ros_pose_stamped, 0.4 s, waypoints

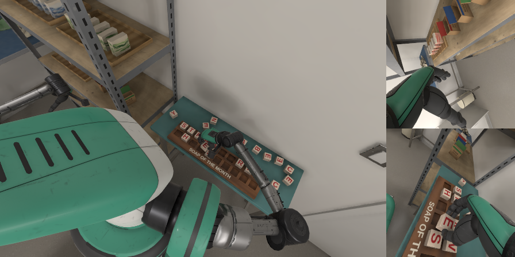R 383 -147 82, 1 1 -100, 43 90 1, 31, tips 15 23 124, 24 69 125, 6 69 126, -10 42 56, -22 42 51. L 266 546 220, -43 57 -69, -90 -35 27, 96, tips 15 12 123, 21 -106 124, 4 -106 125, -13 -107 122, -28 -104 102. Base. Camera -17 -186 879, 50 14 -85, 35 -94 5
right_pose: {position: {x: 0.3828, y: -0.1469, z: 0.0818}, orientation: {x: 0.222, y: 0.975, z: 0.006, w: 0.002}}
right_gripper: {position: 0.0312}
right_thumb: {thumb_x: 0.0152, thumb_y: 0.0231, thumb_z: 0.1243}
right_index: {index_x: 0.0239, index_y: 0.0692, index_z: 0.1252}
right_middle: {middle_x: 0.0064, middle_y: 0.0694, middle_z: 0.1256}
right_ring: {ring_x: -0.0100, ring_y: 0.0423, ring_z: 0.0560}
right_little: {little_x: -0.0218, little_y: 0.0415, little_z: 0.0507}
left_pose: {position: {x: 0.2660, y: 0.5459, z: 0.2199}, orientation: {x: -0.730, y: 0.561, z: 0.376, w: 0.105}}
left_gripper: {position: 0.0960}
left_thumb: {thumb_x: 0.0151, thumb_y: 0.0120, thumb_z: 0.1231}
left_index: {index_x: 0.0211, index_y: -0.1057, index_z: 0.1242}
left_middle: {middle_x: 0.0040, middle_y: -0.1062, middle_z: 0.1253}
left_ring: {ring_x: -0.0125, ring_y: -0.1069, ring_z: 0.1215}
left_little: {little_x: -0.0281, little_y: -0.1044, little_z: 0.1022}
base: {forward: 0.0000, left: 0.0000, turn_left: 0.000}

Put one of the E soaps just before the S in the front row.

right_pose: {position: {x: 0.3814, y: -0.1261, z: 0.0618}, orientation: {x: 0.146, y: 0.989, z: 0.006, w: 0.003}}
right_gripper: {position: 0.0175}
right_thumb: {thumb_x: 0.0162, thumb_y: 0.0381, thumb_z: 0.1204}
right_index: {index_x: 0.0226, index_y: 0.0621, index_z: 0.1243}
right_middle: {middle_x: 0.0061, middle_y: 0.0620, middle_z: 0.1234}
right_ring: {ring_x: -0.0096, ring_y: 0.0411, ring_z: 0.0569}
right_little: {little_x: -0.0214, little_y: 0.0415, little_z: 0.0507}
left_pose: {position: {x: 0.2664, y: 0.5458, z: 0.2205}, orientation: {x: -0.730, y: 0.561, z: 0.376, w: 0.104}}
base: {forward: -0.0002, left: 0.0000, turn_left: 0.000}
